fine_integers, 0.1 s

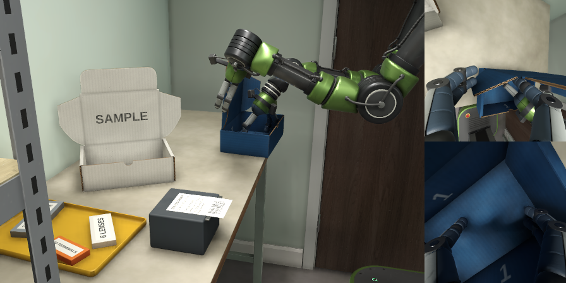R 593 -36 821, 22 -19 -96, -58 -81 3, 98, tips 0 -58 146, 12 57 147, -12 57 146. L 663 115 974, 38 -37 -85, -9 -93 37, 61, tips 0 39 145, 12 -38 147, -12 -40 147. Base. Camera 371 1319 1279, 25 -91 -33, -96 -27 0
59349,-3585,82073,28543,-9154,4158,9835,0,-5824,14591,1151,5699,14693,-1152,5742,14597,66284,11469,97429,26988,-157,5513,6116,0,3917,14540,1152,-3823,14658,-1151,-3997,14686,0,0,0

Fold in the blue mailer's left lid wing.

59204,-3824,81029,28546,-9114,4127,9801,0,-5835,14619,1152,5689,14701,-1151,5740,14693,65461,10666,97424,27387,2805,5489,6109,0,3976,14548,1151,-3858,14662,-1151,-3839,14662,3,6,0
